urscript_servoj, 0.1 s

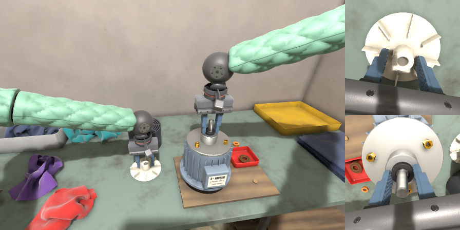R joints -21 126 25 133 115 -67 66, 544 -325 236, 0 0 -100, 23 97 0, 35. L joints 102 15 -113 105 96 -68 74, 665 -112 31, 0 0 -100, 22 97 0, 46. Torso joints 624. Camera 147 -36 567, 81 -31 -50, -36 -93 0
servoj([-0.3749, 2.2016, 0.4294, 2.3208, 1.9991, -1.1687, 1.1450]) # right
rq_move(175) # right
servoj([1.7730, 0.2688, -1.9669, 1.8412, 1.6690, -1.1940, 1.2894]) # left
rq_move(149) # left
set_torso([0.624])

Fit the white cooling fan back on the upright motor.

servoj([-0.3749, 2.1999, 0.4272, 2.3228, 1.9962, -1.1670, 1.1462]) # right
rq_move(254) # right
servoj([1.7732, 0.2688, -1.9667, 1.8405, 1.6703, -1.1949, 1.2926]) # left
